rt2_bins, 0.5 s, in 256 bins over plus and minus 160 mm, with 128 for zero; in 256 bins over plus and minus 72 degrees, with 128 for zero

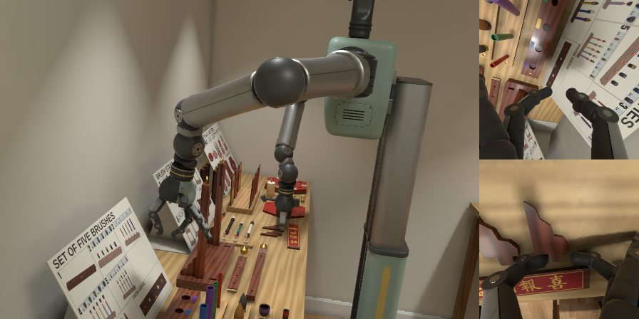R 223 -326 0, 0 -4 -100, 3 -100 4, 31, tips 0 -25 128, 23 103 129, 0 23 130, -23 101 130. L 483 383 240, 17 1 -98, 92 35 17, 20, tips 0 20 145, 23 -102 129, 0 -18 147, -23 -102 129. Base. Camera 158 1508 743, 14 -96 -25, -98 -16 9

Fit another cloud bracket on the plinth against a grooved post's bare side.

0 128 128 130 128 128 128 193 128 129 128 128 128 128 128 127 128 128 128 128 128 128 128 128 128 128 215 128 128 128 128 128 128 128 128 128 128 128 128 128 128 128
